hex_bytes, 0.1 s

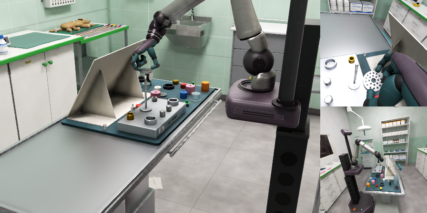R -53 436 1463, 16 93 -33, -91 1 -42, 26, tips 17 19 107, 16 74 108, 7 45 62, -10 43 56, -22 42 51. Base. Camera 635, 0 37 93, 100 0 0

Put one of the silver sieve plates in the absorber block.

820815800800800800E3D800800800800800800800800800800800800800800800800800800
